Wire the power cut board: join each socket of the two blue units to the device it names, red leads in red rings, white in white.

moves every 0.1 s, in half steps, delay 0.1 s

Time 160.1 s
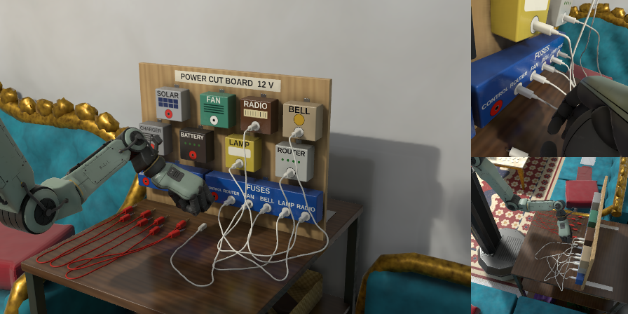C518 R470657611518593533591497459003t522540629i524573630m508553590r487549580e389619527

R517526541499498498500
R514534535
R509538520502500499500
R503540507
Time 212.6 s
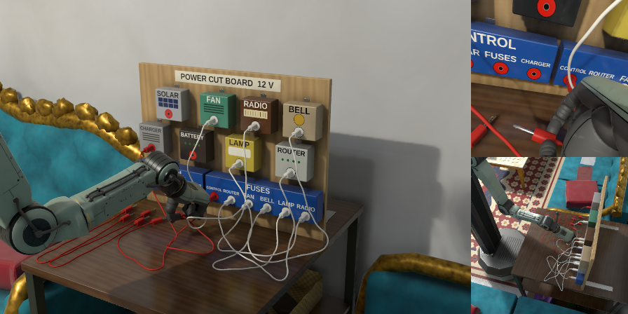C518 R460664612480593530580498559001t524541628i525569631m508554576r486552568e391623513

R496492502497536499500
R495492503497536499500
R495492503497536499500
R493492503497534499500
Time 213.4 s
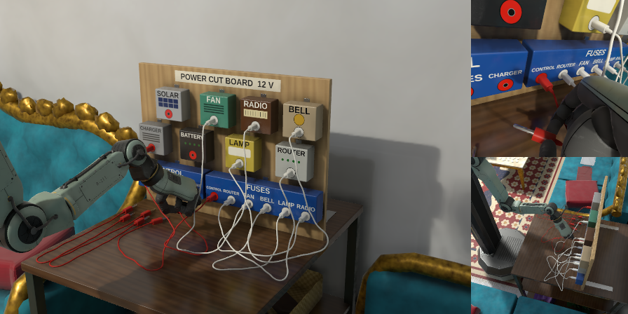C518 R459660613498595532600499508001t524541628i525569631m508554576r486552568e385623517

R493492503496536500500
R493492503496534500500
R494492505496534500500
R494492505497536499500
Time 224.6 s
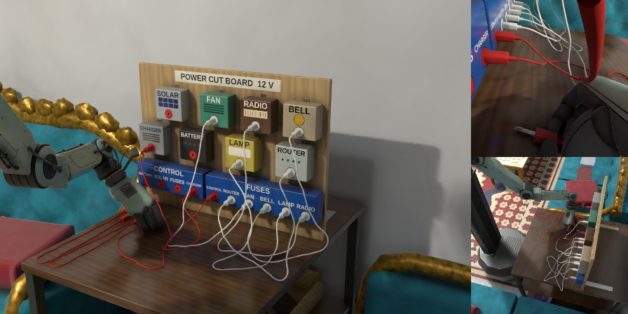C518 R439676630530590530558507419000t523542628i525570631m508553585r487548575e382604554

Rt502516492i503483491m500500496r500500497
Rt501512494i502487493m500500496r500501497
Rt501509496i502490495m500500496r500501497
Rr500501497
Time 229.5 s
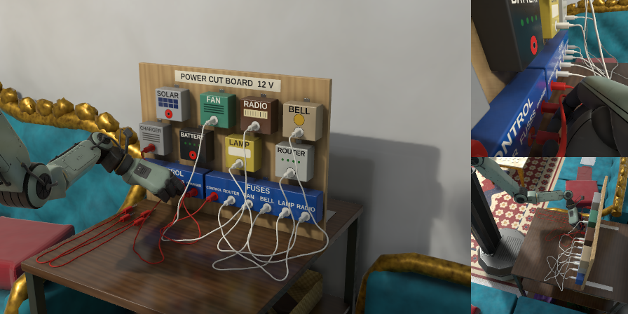C518 R452656643538577552582498443000t520543628i524571632m508555575r486552567e382611545

R514500531500506500500
R513500523t506523487
hold
hold
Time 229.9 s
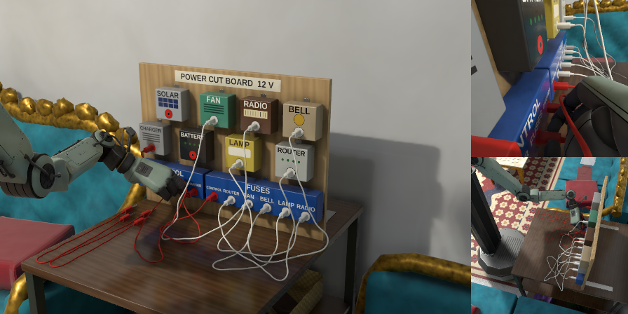C518 R452656644539577551581498441000t518544627i524571632m508555575r486552567e383608548

R505500511t507522488
R501500502500500500500t506516493i504482489m500499503r500499503
Rt505503498i502494495m500499507r500499506
R500498500t504495501i500504498m500498510r500497511
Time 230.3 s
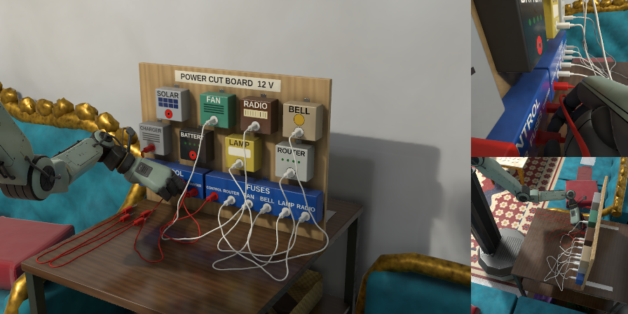C518 R452656644540576551580498441000t519543627i524571631m508553579r486551570e382609547

R496482491t504493502i500506499m500501508r500498509
R486464475t503493502i499506500m500500507r500499506
R469462453t500496501i499503500
R454472435t500499500m500499503r500500501
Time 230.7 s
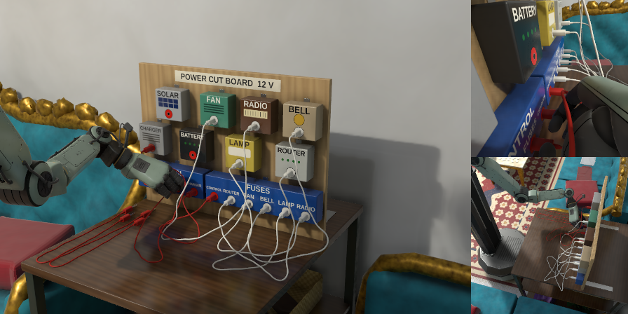C518 R449650639539576551581498441010t523536629i524577630m508553588r486549579e380613541

R446492430t499501500i500499500
R441510435
R445524448495496503500
R453530465489488505500
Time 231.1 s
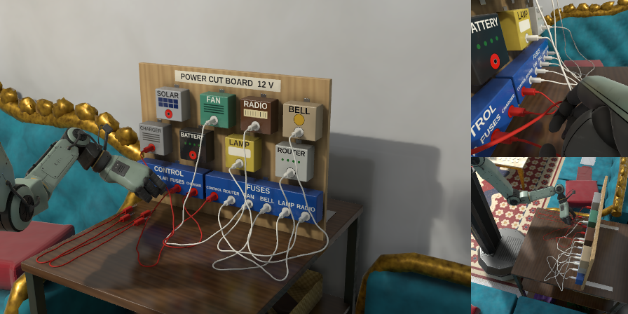C518 R436651625538577551581498442009t522537629i524576630m508552590r487549580e374621527

R465530477484482508500
R474528486480478509500
R477528493477478508500
R478528495477476508500
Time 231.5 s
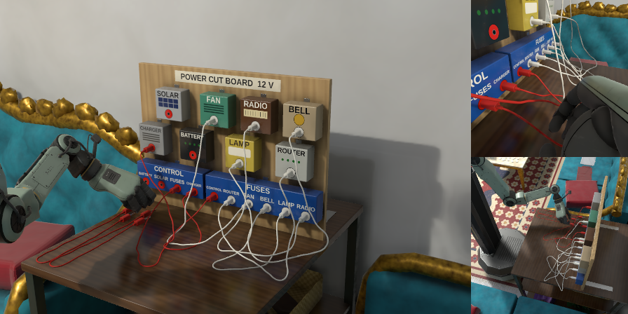C518 R429658621526586544589496456008t522537629i524576630m508552590r487549580e373623522

R478530495478476510500
R480528494480478509500
R488518497489486505500
hold
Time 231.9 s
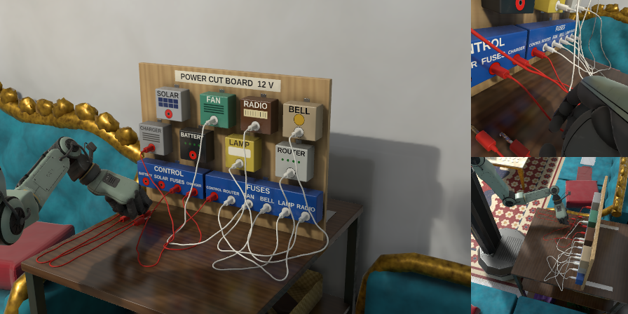C518 R425664620515592535595496471008t522537629i524576630m508552590r487549580e373623520

hold
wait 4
R500498500
hold
hold
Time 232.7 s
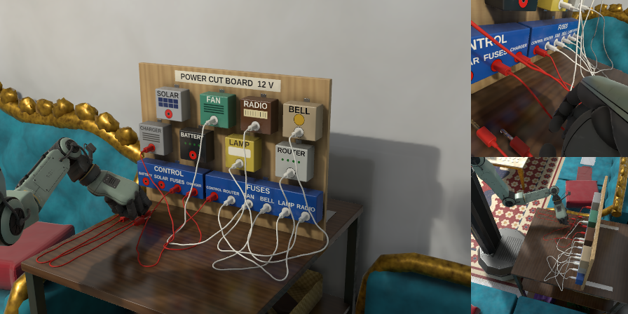C518 R425664620515592535596496471008t522537629i524576630m508552590r487549580e373623520

hold
R501502513500514504500
R505504524501528511500
R505504529499532512500
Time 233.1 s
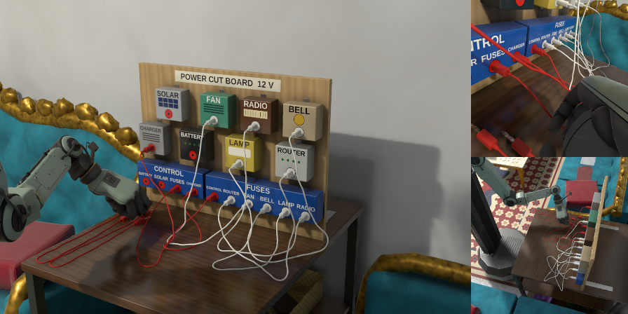C518 R425664622515593534592500461008t522537629i524576630m508552590r487549580e374621527

R504506527499530512500
R505508524500526509500
R504514518502522508500
R502524510500512504500
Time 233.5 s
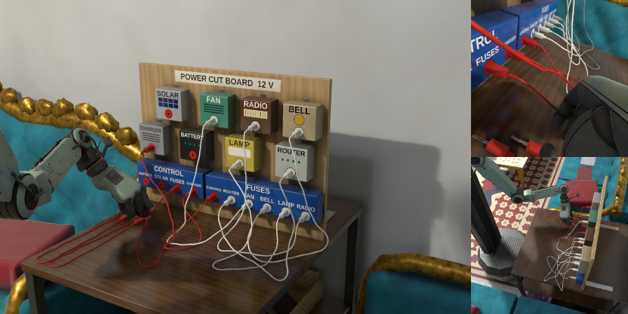C518 R426666628515594531582506443008t522537629i524576630m508552590r487549580e376615539

R502532504
R501534502500500500500
R501532502
R505522497
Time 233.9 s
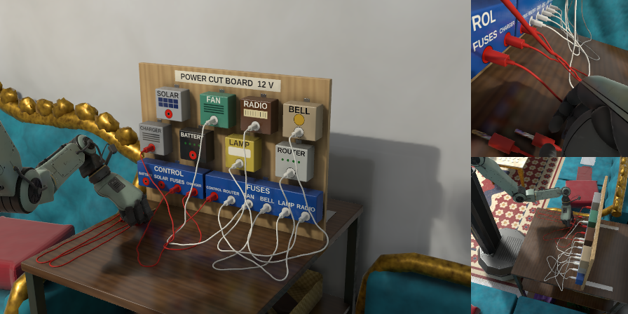C518 R426674628515594531581506441008t522537629i524576630m508552590r487549580e377614541

R510510493
R511506490
R509506491
R505506496
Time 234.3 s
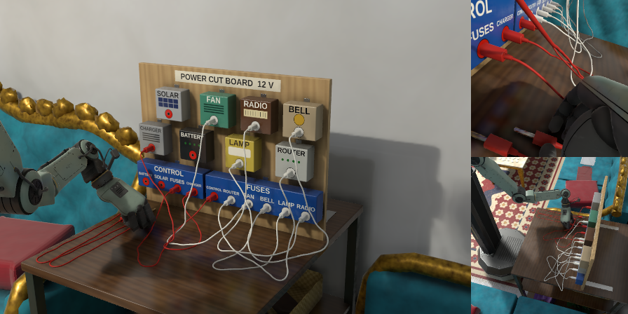C518 R429676627515594531581507441008t522537629i524576630m508552590r487549580e377614540

R502502499
hold
hold
Rt500502500i500497500
Rt500504500i500495500
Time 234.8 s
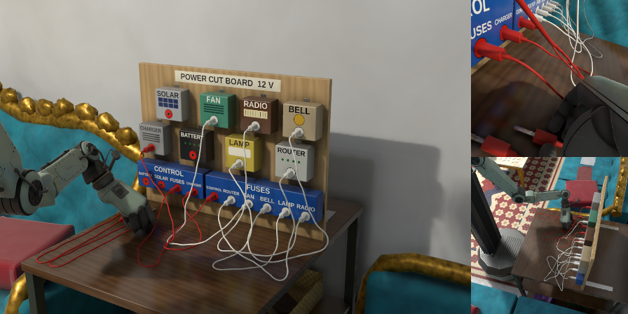C518 R429676627515594531581507441008t522537629i524576630m508552590r487549580e377615539

hold
Ri501495500
Rt500497500i501495500
Rt501505497i502493497m500500498r500500499
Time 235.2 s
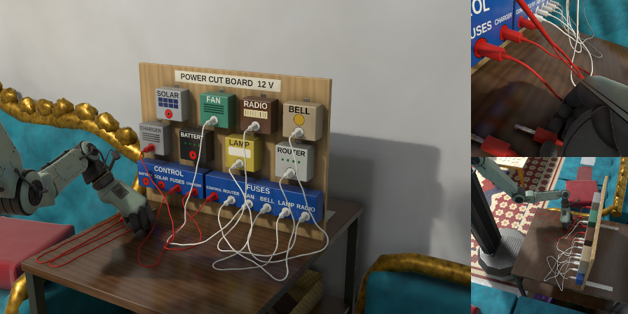C518 R429676627515594531581506441003t522539629i524570631m508552590r487549580e377615539

Rt502515492i503486492m500499496r500500496
Rt503523488i504481487
Ri503481488m500500496r500500496
Rm500500496r500500497
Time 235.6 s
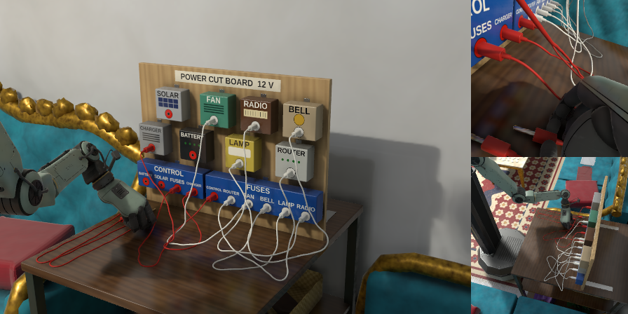C518 R429676627515594531581507441000t523541628i525568630m508552585r487549575e377615539

Rm500500496r500500497
Ri504480488m500500496r500501497
Rt502521489m500500496r500501497
R499490498
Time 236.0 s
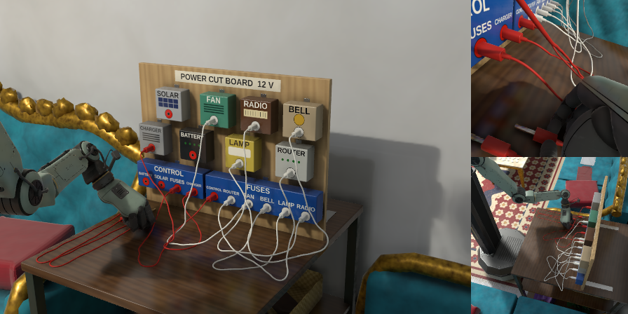C518 R429676627515594531581507441000t523541628i525568630m508552580r486549572e377615539

R496474497m500501497r500501497
R491456491
R484436481502500499500
R480422472504500498500i504479487m500501498r500501498
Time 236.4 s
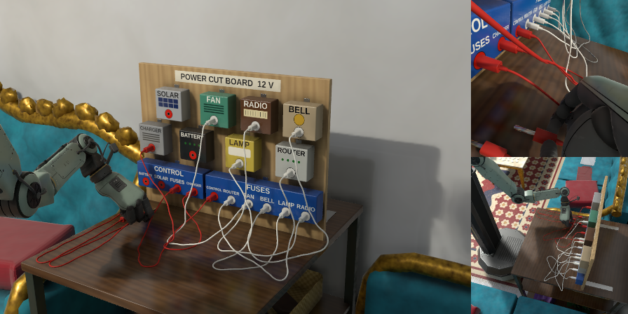C518 R427666624515594532581507441000t522541628i525569631m508553577r486550569e376616536

R475416465505500497500
R480410467506500495500
R492404477508500494500
R502400490508500494500
